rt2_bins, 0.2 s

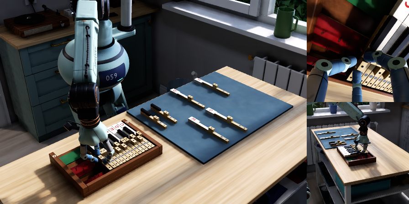R 503 -368 58, -2 10 -100, 5 99 10, 23, tips 0 -11 144, 20 9 146, -23 11 146. Base. Camera 1325 -843 837, -64 56 -52, 66 75 -1

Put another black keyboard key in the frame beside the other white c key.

0 128 128 128 128 128 128 188 128 126 129 129 129 128 132 127 128 128 128 128
